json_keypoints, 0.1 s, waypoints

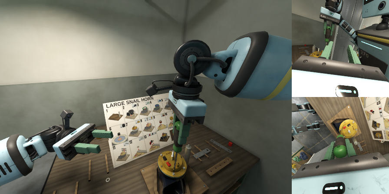R 466 -98 261, 1 1 -100, 99 10 1, 32. L 455 124 248, -30 -93 20, -95 30 0, 46. Base. Camera 219 0 469, 94 0 -34, 0 -100 0
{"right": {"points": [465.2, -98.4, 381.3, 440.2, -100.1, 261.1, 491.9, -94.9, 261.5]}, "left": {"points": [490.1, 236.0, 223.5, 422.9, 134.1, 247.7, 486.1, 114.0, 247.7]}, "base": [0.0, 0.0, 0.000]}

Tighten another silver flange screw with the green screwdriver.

{"right": {"points": [465.8, -98.0, 381.3, 459.1, -104.6, 261.2, 472.8, -90.0, 261.3]}, "left": {"points": [489.3, 236.1, 222.1, 422.9, 133.9, 247.5, 486.3, 114.3, 247.5]}, "base": [0.1, -0.2, 0.000]}
